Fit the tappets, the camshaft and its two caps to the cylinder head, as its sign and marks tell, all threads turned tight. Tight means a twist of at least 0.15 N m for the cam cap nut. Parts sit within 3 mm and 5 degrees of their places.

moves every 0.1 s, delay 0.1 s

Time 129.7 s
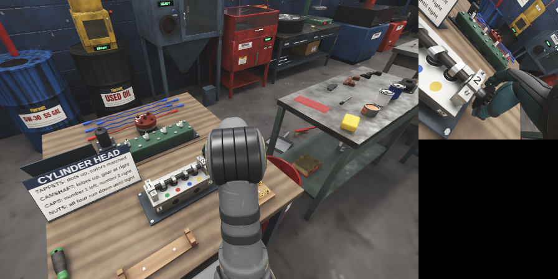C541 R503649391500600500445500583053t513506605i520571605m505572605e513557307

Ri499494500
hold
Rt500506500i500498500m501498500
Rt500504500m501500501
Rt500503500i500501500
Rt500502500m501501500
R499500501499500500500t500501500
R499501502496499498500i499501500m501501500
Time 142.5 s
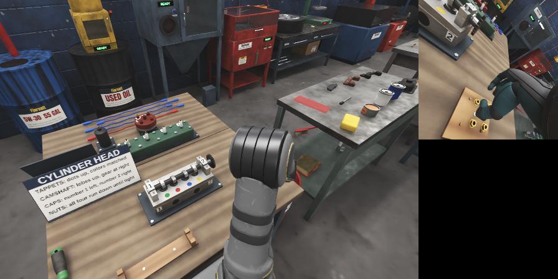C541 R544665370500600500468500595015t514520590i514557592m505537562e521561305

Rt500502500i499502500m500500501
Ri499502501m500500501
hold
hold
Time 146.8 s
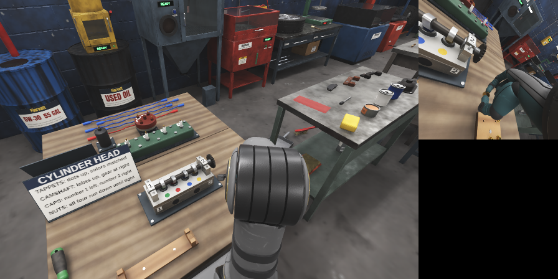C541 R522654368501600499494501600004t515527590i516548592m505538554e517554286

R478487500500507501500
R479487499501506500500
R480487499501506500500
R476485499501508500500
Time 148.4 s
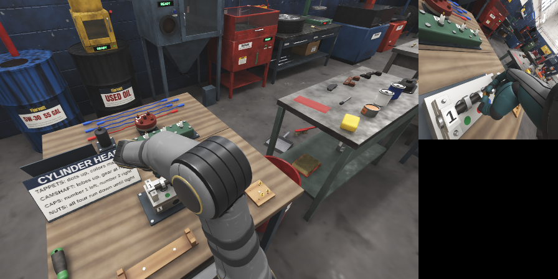C541 R461637364500600500556500583004t515527590i516548592m505538554e503554294

R466508496500512500500
R473513497
R481517498
R490517499
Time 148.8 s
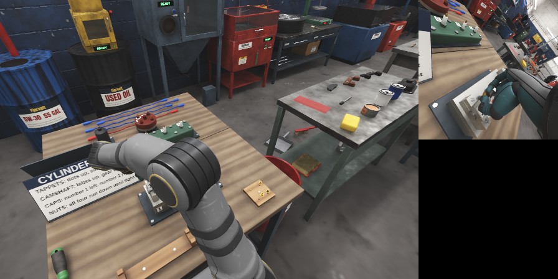C541 R450640363500600500567500574004t515527590i516548592m505538554e493559300

R496513500
hold
hold
hold
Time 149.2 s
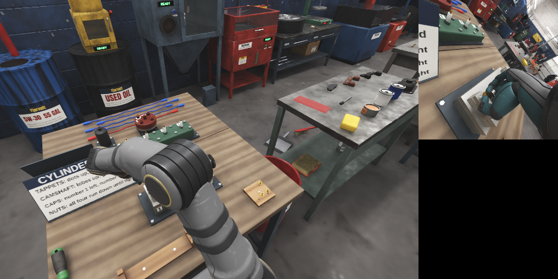C541 R448644362500600500567500574004t515527590i516548592m505538554e490562302

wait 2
R501500501500501500500
hold
R501502501
R501503501
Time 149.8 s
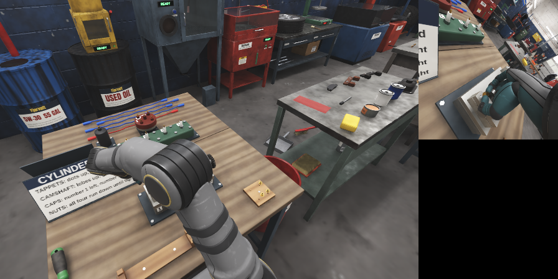C541 R448644363500600500568500574004t515527590i516548592m505538554e490562302

R501504501
R501505501
R500505501
R500504501
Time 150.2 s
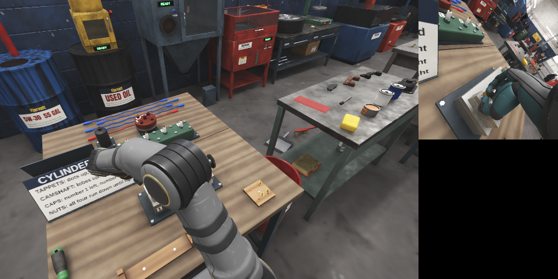C541 R448645363500600500568500574004t515527590i516548592m505538554e490562302

hold
hold
hold
hold
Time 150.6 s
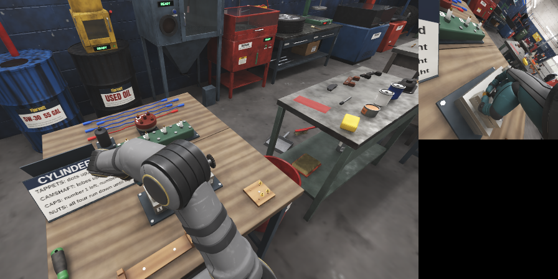C541 R448646363500600500568500574004t515527590i516548592m505538554e490563303

hold
R501500500
hold
R502500501
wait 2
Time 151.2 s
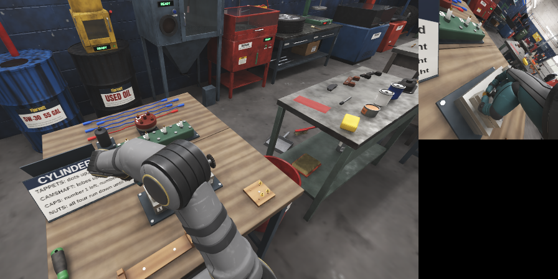C541 R448646363500600500568500574004t515527590i516548592m505538554e490562302

hold
R501500500500508500500
R501501500500515500500
R501501500500522500500
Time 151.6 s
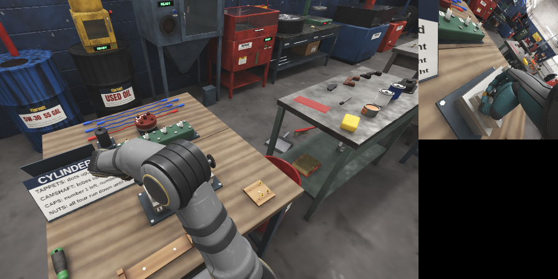C541 R448646363500600500569500573004t515526591i516548592m505538554e490563303

R501502500500525500500
R501501500500526500500
R501502501500525500500
R501502501500518500500
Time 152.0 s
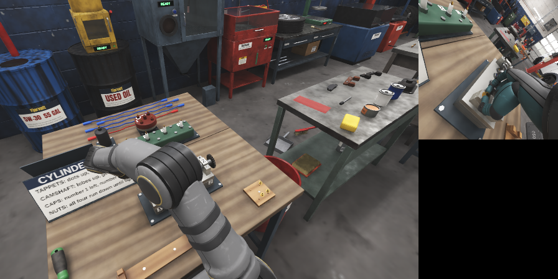C541 R448646363500600501584500554004t514526591i516548592m505538554e486566305

R501501501
Rt502504499
hold
hold
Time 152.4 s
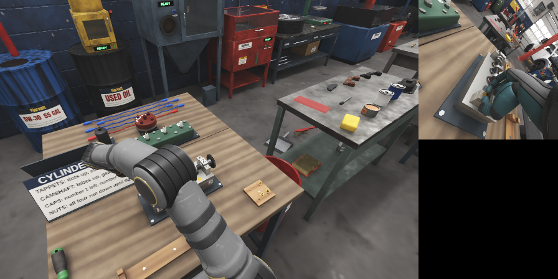C541 R447651361500600501592500540004t514526591i516547591m505538554e482573305

Rt501503499
Rt500501500i500499500
Rt500499500i500501500
Rt500498500i500502500
Rt500498500i500503500
Rt500497500i500503500
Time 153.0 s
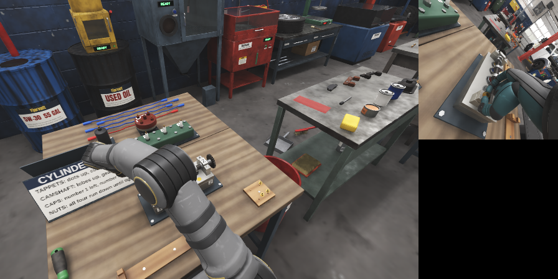C541 R448647363500600501592500540005t515525591i516548591m505538554e484569307

Rt499495500i499507500m500500501
Rt500497500m500499504
Rt500500499m500500505
Rt500502500m500500505
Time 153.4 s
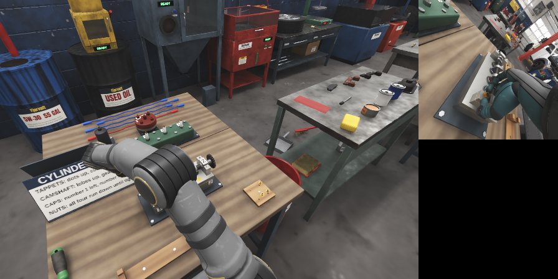C541 R448647363500600501592500540012t514521591i515554591m505537556e484569307

Rm500500504
hold
hold
R502485501t500499500i499502500m500500501
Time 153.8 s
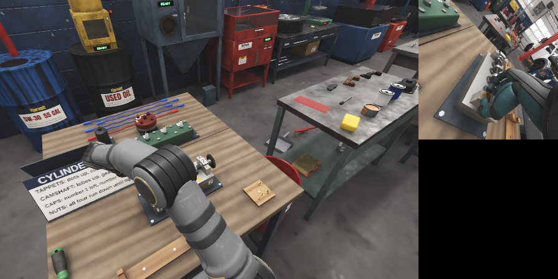C541 R448647363500600501592500540011t514522591i515556591m505537561e484569307

R507472501
R523468502500502500500
R543473503500504500500
R559483504500506500500
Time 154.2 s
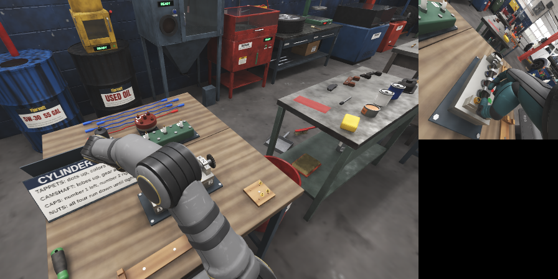C541 R452640363500600501592500540013t514522591i514558591m505537562e486567305

R568491504500507500500
R571496504499507500500
R573499504499507500500
R573499504499506500500
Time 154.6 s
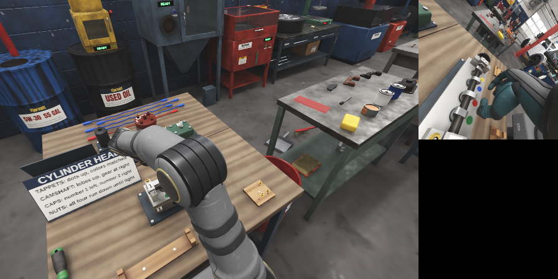C541 R471637364500600501594500533013t514522591i514558591m505537562e496559301

R573500504500506500500
R573502504500506500500
R572505504500507499500
R572510505500507499500
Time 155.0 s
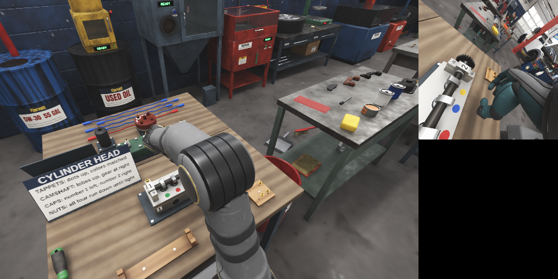C541 R492641364499600500597500526013t514522591i514558591m505537562e503558295

R571515505500507499500
R569521504500506500500
R568525504500506500500
R567527504500506500500
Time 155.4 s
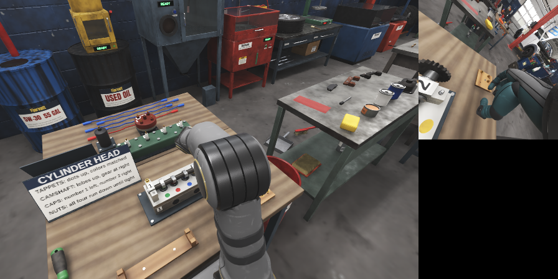C541 R514646365500600500598500519013t514522591i514558591m505537562e508557294

R567528504500506500500
R567528504500506500500
R567528503500506500500
R565528503500506499500
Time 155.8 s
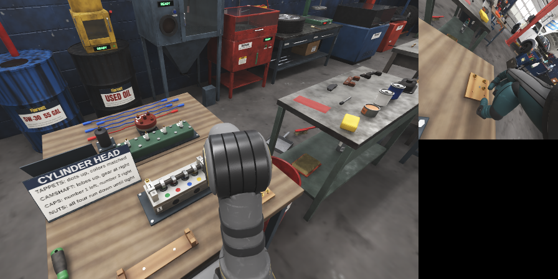C541 R535655366500600500599500513013t514522591i514558591m505537562e510558298

R562527504500506499500
R553524503500505499500
R542520503
R528518502501502500500
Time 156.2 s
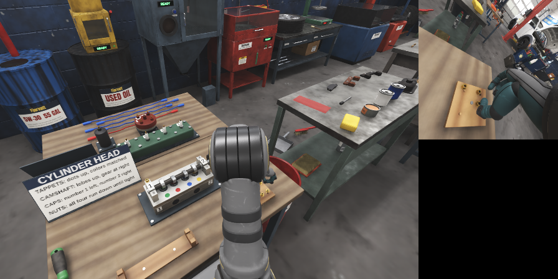C541 R553663367500600500600500507013t514522591i514558591m505537562e512562306

R516516501
R508511500
R503506500
hold
